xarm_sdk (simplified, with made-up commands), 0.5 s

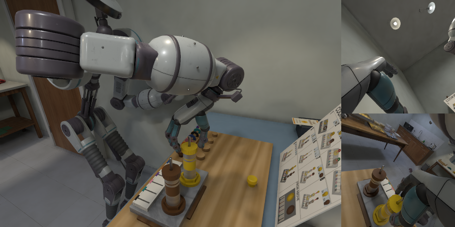R 644 -192 187, 0 0 -100, -83 -56 0, 58, tips 21 18 154, 33 97 155, 9 97 155. L 476 315 249, 100 -1 -2, -1 9 -100, 119, tips 21 14 152, 30 -130 154, 6 -130 154. Base. Camera 876 -690 543, -47 79 -40, 87 49 -5
right.set_servo_cartesian([644.0, -191.7, 187.4, 179.8, 0.1, -55.7])
right.set_gripper_position(418)
right.move_thumb(21.3, 18.4, 153.5)
right.move_index(33.4, 97.2, 154.9)
right.move_middle(9.2, 97.4, 154.6)
left.set_servo_cartesian([476.4, 314.6, 248.8, -90.9, 4.9, -90.5])
left.set_gripper_position(850)
left.move_thumb(21.4, 13.6, 151.9)
left.move_index(29.9, -129.7, 153.6)
left.move_middle(5.8, -130.2, 154.5)
base.move(0.0, 0.0, 0.0)

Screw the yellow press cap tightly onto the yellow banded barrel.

right.set_servo_cartesian([644.8, -193.6, 187.2, 179.6, -0.7, -55.6])
right.set_gripper_position(416)
right.move_thumb(21.2, 18.8, 153.5)
right.move_index(33.8, 97.1, 154.9)
right.move_middle(9.2, 97.6, 154.6)
left.set_servo_cartesian([477.0, 313.0, 248.9, -90.9, 5.0, -90.5])
left.move_thumb(21.4, 13.5, 151.9)
left.move_index(29.9, -129.6, 153.6)
left.move_middle(5.8, -130.1, 154.5)
base.move(0.1, -0.1, 0.0)
